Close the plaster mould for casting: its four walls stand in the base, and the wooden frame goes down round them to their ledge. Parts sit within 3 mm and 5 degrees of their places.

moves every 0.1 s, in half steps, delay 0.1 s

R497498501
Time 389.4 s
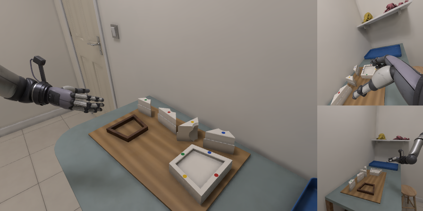C531 R450561370571536560565500424080t513490603i518589604m503590605r489590602e415505303

B503497504
B510489515
B520478529
B530469542
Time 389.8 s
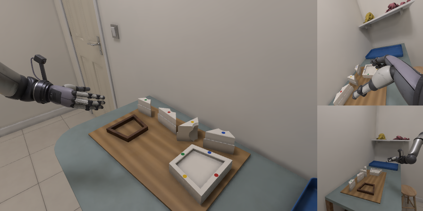C531 R450560373570536562567500426080t513490603i518589604m503590605r489590602e417505304

B538462551
R508504503 B542459557
B543458558
B540460556
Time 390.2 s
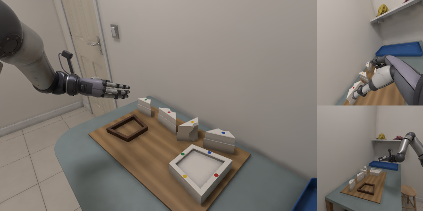C531 R466561390559536572577501437080t513490603i518589604m503590605r489590602e440505316

B535465549
B528472539
B518481526
B508492512
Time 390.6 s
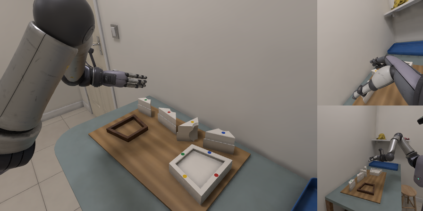C531 R476562407548536580585501448080t513490603i518589604m503590605r489590602e461505332

hold
hold
hold
hold
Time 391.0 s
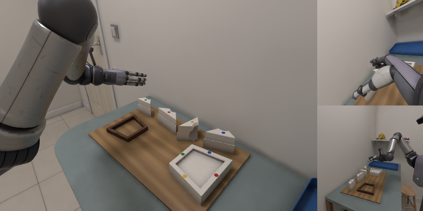C531 R474561408548536580586500449080t513490603i518589604m503590605r489590602e464505334

hold
hold
hold
R506504500489496490500t500503501i500497501m500497500r500497500
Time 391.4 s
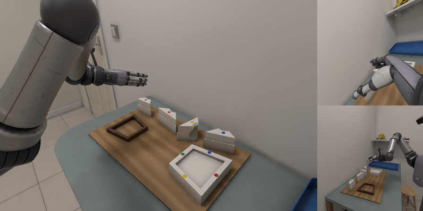C531 R475561408548536580586501449080t513490603i518589604m503590605r489590602e464505334

R520512498476492477500t500511501i500489501m500488500r500488500
R533522496460484463500t500512501i500488501m500488500r500488500
R542528495447478451500t500512500i500488500m500488500r500489500
R549534493436472445500t500510500i500490500m500489500r500490500
